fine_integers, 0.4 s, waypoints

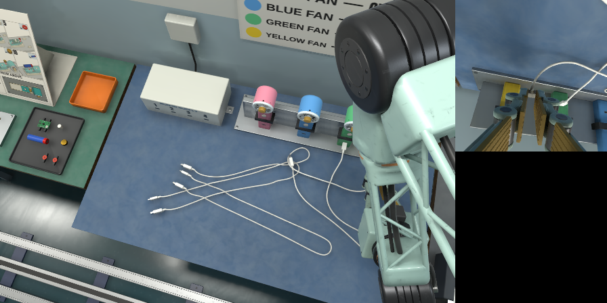R 247 -584 77, 7 -81 -58, 100 8 1, 11. Base. Camera 480 -255 1060, 15 -31 -94, -97 -21 -9
24659,-58374,7671,15720,17042,-7987,1143,0,0,0

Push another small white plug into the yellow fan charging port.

21493,-61482,6285,17000,16097,-8810,661,3,1,3
